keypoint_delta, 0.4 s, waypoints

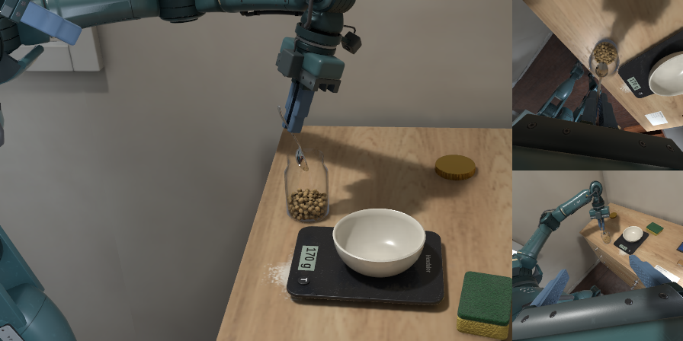R -254 234 761, 49 64 59, 70 12 -71, 110. L 18 516 1022, -32 94 -12, 47 4 -88, 7. Camera 1572, -4 50 86, 100 8 0

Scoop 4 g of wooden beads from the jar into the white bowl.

R500500500 L523548514469484489475485477
